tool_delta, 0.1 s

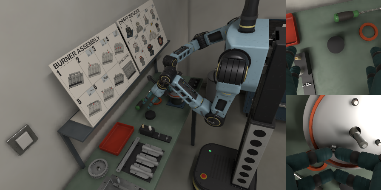R 72 788 1005, -7 100 -3, 43 0 -90, 2, tips 19 -9 109, 19 9 109, -19 7 109, -19 -6 110. L -29 691 835, -38 87 33, 65 0 76, 112, tips 19 66 131, 19 -66 131, -19 -66 131, -19 66 132. Base. Camera 876, -8 62 78, 99 13 0

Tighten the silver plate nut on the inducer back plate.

R503489501504499567498t500506495i500491493m500493494r500507493 L500500500500500500500t500500500i500500500m500500500r500500500
